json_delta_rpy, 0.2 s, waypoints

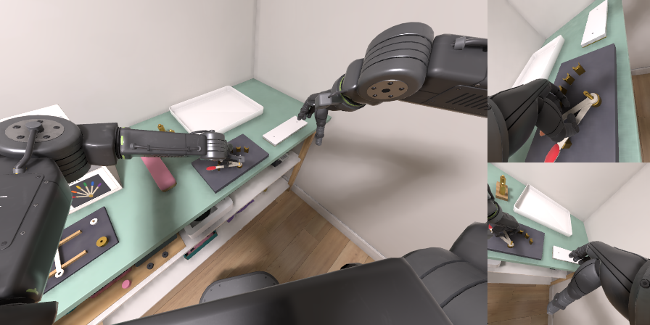R 421 -239 1074, 0 0 -100, 100 0 0, 81, tips 13 -10 103, 18 89 104, 3 90 105, -11 90 102, -24 88 86. L 534 -31 852, 0 1 -100, -95 31 0, 7, tips 14 -26 90, 15 -53 92, 6 -37 57, -8 -34 50, -18 -33 46. Base. Camera 129 -16 1336, 62 -12 -77, -18 -98 0

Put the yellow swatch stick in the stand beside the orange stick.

{"right": {"position": {"x": 0.1, "y": 0.4, "z": 0.2}, "rotation": {"roll": 0.0, "pitch": -0.1, "yaw": 0.0}}, "left": {"position": {"x": 0.0, "y": 0.0, "z": 2.0}, "thumb": {"thumb_x": 0.0, "thumb_y": -0.1, "thumb_z": 0.0}, "index": {"index_x": -0.3, "index_y": -0.3, "index_z": 0.0}, "middle": {"middle_x": 0.0, "middle_y": 0.0, "middle_z": 5.0}, "ring": {"ring_x": 0.0, "ring_y": 0.5, "ring_z": 1.6}, "little": {"little_x": 1.0, "little_y": 1.0, "little_z": 2.0}}, "base": {"forward": -0.1, "left": 0.0, "turn_left": 0.0}}
